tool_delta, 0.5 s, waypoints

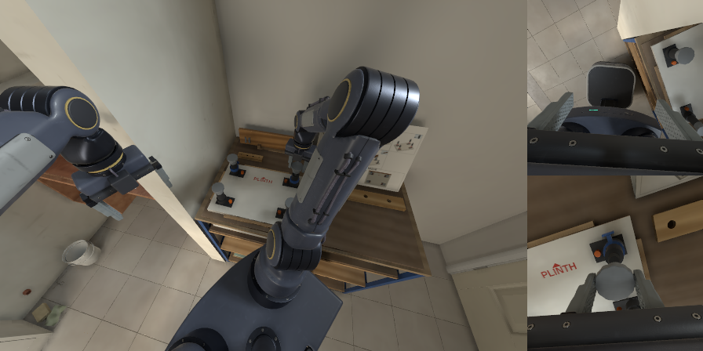R 140 559 480, 0 100 0, 90 0 -44, 48. L -285 361 214, 0 100 0, 69 0 73, 110. Base. Head -46 52. Camera 727, 0 79 61, 100 0 0

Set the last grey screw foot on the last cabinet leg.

R512500519500501500494 L500501500 B500500500 E500500
